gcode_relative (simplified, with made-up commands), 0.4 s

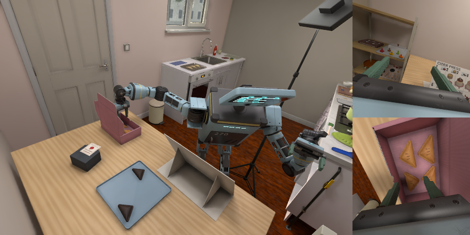R -13 -774 117, 2 3 -100, 75 -66 -1, 63. L 522 192 335, 79 -60 -7, -60 -80 4, 110. Base. Camera 1074 -428 850, -84 4 -54, -1 99 10

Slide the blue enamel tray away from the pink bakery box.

T1 G91 G1 X70.1 Y67.8 Z1.0 A0.6 B-0.9 C-0.4 S62.7
